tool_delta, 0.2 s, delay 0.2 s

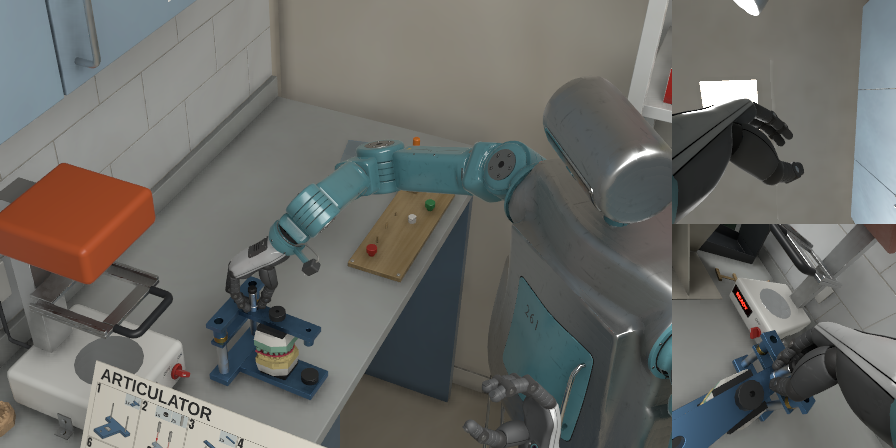R -142 1146 1231, -1 100 0, -100 -1 2, 9, tips 14 34 124, 23 58 125, 6 58 125. L 176 864 746, -81 -52 -28, -45 84 -29, 36, tips 15 -21 124, 24 -72 126, 6 -72 125. Base. Camera 2207, 0 62 79, 100 0 0

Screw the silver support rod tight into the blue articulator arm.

R501501499500500497502t499499500i500501500m501501500 L500500500 B500500500
